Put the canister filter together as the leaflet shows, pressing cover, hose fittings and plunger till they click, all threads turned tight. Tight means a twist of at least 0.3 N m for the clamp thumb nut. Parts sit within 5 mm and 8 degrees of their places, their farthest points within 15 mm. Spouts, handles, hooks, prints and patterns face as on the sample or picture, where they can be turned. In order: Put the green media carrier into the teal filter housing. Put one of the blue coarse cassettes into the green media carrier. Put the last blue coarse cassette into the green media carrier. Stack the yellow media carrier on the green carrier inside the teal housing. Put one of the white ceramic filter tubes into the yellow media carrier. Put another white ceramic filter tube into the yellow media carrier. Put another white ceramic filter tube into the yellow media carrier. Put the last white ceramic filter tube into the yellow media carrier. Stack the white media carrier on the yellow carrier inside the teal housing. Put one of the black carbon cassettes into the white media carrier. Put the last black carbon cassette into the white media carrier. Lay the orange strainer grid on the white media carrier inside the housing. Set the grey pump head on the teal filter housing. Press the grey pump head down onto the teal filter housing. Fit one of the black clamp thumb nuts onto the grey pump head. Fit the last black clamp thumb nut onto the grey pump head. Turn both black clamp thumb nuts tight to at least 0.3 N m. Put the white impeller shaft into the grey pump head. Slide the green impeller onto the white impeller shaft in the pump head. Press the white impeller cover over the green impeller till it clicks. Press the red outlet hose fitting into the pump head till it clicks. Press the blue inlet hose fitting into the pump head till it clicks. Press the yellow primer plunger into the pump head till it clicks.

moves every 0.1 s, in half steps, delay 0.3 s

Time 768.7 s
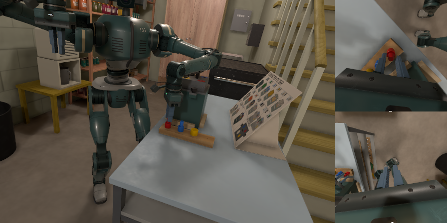C523 R405531423499600500400499505013e337497445 L508592443501600500480500598027e555529501

hold
L500500500501502498481
hold
L500500500500500500500
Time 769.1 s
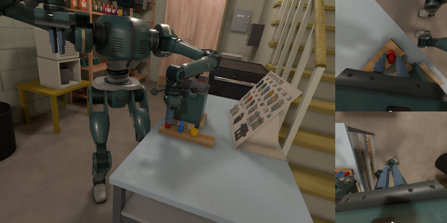C523 R405531423499600500400499505013e337497445 L508594443500600500480500598027e555530501

hold
hold
hold
hold
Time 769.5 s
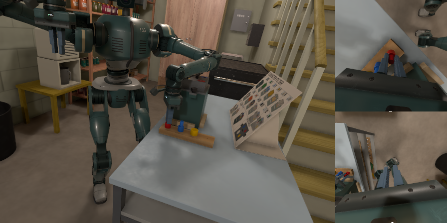C523 R405531423499600500400499505013e337497445 L508594443501600500481500598015e555530501

hold
L500482500
L500462500
L500438500
L502420501500498500500
L505406504500494500500
L507398509502492501500
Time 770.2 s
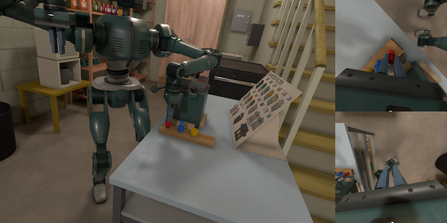C523 R405531423499600500400499505013e337497445 L508590443501600500481501598015e555528501

L514396513502490501500
L519400517500490500500
L528404524500488500500
L536410531500486500500
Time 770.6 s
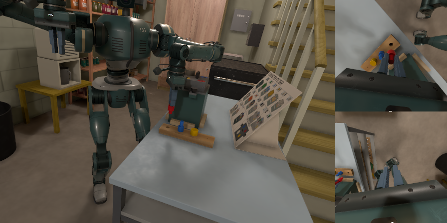C523 R405531423499600500400499505013e337497445 L509571444501600500477500597015e557519502

L545418541502484501500e522456548
L555430549503484499500e523450561
L565446556501486498500e526462572
L569460562500488500500
